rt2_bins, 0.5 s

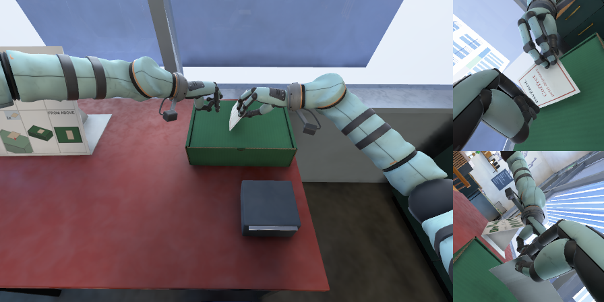R 586 -41 956, 12 66 -74, 5 74 67, 0, tips 13 33 103, 17 40 104, 4 42 104. L 624 28 938, 17 -33 -93, -45 81 -37, 0, tips 18 -37 68, 15 -40 105, 5 -37 62. Base. Head 0 39. Camera 184 0 1295, 63 0 -78, 0 -100 0

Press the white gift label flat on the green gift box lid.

0 128 123 119 128 128 125 255 128 128 128 128 128 128 128 128 128 128 128 128 128 128 128 255 128 128 128 128 128 128 128 128 128 128 128 128 128 128
